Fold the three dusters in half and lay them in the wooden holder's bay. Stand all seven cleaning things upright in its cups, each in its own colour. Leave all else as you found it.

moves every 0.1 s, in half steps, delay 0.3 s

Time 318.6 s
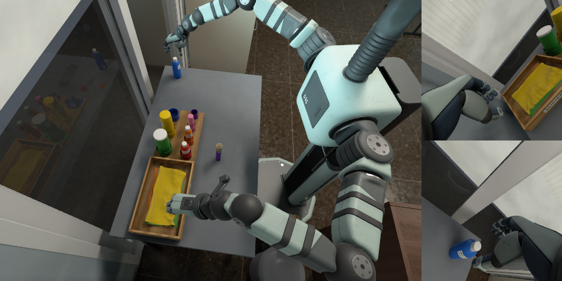C560 R452701496500600500406500535064t512501605i517577605m504578606r490578603e534616468 L476677297486599503597514480024t512479604i517442605m503442605r490442602e565629255

R502536503
R503538501
R502540499
R502538499
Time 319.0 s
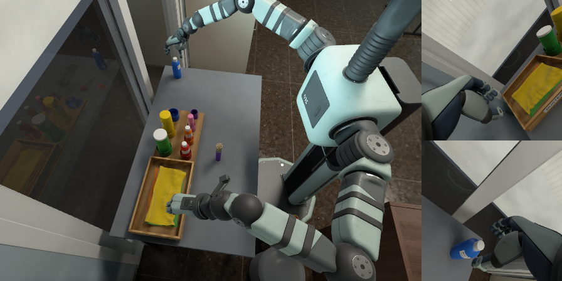C560 R452707497500600500407500536064t512501605i517577605m504578606r490578603e532621468 L476677297486599503597514480024t512479604i517442605m503442605r490442602e565629255

R503536501
R502532499t500501500i500499500m500499500
R503524498t500504500i500497500m500496500r500496500
R504516499t500505500m500499499
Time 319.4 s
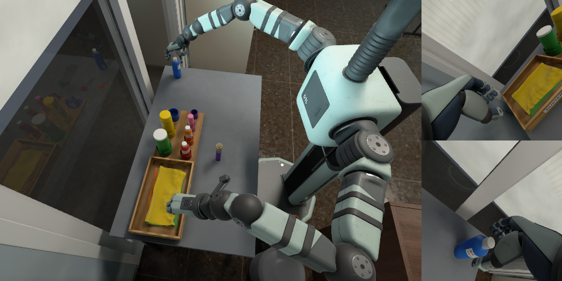C560 R452715497500600500407500536064t512501605i517577605m504578606r490578603e531628468 L476677297486599503597514480024t512479604i517442605m503442605r490442602e565629255

R503506501t500501500i500499500m500499500r500500499
Rt500501500i500499500m500499500r500499500
Rt500508500i500496500m500497500
Rt500501500i500499500m500499500
